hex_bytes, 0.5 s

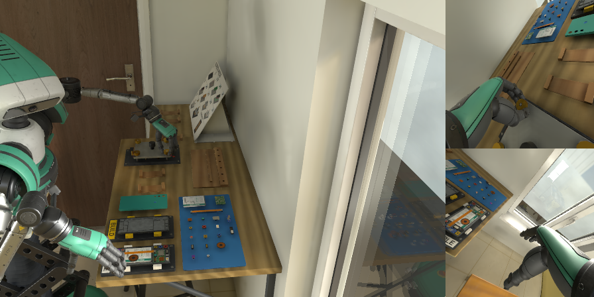R -283 732 724, 0 100 0, 99 0 13, 96, tips 15 -12 123, 21 106 124, 4 106 125, -13 107 122, -28 104 102. L -213 856 1515, 1 100 0, -90 1 43, 17, tips 21 -31 124, 23 -64 126, 6 -62 125, -10 -43 56, -22 -42 51. Base. Camera 1761, 1 48 88, 100 -3 0

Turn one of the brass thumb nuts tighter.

8008008008008008000008008008008008008008008008008008008008008008008087FD80D80380E7C4C4987497488382772E8467FF745848800800800800800800800800800
